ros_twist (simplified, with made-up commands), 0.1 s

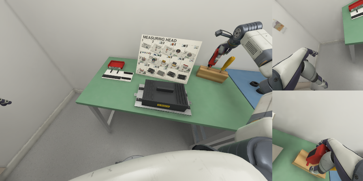R 588 -713 168, 1 0 -100, 75 -66 0, 71, tips 15 4 125, 24 90 125, 6 90 125, -10 40 66, -21 39 60. L 395 455 188, 0 1 -100, -98 -20 0, 96, tips 15 12 123, 23 -106 124, 7 -106 126, -10 -41 66, -22 -39 59. Base. Head -13 49. Camera 126 -18 507, 64 -15 -76, -23 -97 0

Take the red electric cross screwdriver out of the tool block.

right_twist: {linear: {x: 0.000, y: 0.000, z: 0.000}, angular: {x: 0.00, y: 0.00, z: 0.00}}
right_gripper: {position: 0.062}
right_thumb: {thumb_x: 0.000, thumb_y: 0.000, thumb_z: 0.000}
right_index: {index_x: 0.000, index_y: 0.000, index_z: 0.000}
right_middle: {middle_x: 0.000, middle_y: 0.000, middle_z: 0.000}
right_ring: {ring_x: 0.000, ring_y: 0.000, ring_z: 0.000}
right_little: {little_x: 0.000, little_y: 0.000, little_z: 0.000}
left_twist: {linear: {x: 0.000, y: 0.000, z: 0.000}, angular: {x: 0.00, y: 0.00, z: 0.00}}
left_gripper: {position: 0.096}
left_thumb: {thumb_x: 0.000, thumb_y: 0.000, thumb_z: 0.000}
left_index: {index_x: 0.000, index_y: 0.000, index_z: 0.000}
left_middle: {middle_x: 0.000, middle_y: 0.000, middle_z: 0.000}
left_ring: {ring_x: 0.000, ring_y: 0.000, ring_z: 0.000}
left_little: {little_x: 0.000, little_y: 0.000, little_z: 0.000}
cmd_vel: {linear: {x: 0.000, y: 0.000}, angular: {z: 0.00}}
head: {pan: 0.00, tilt: 0.00}
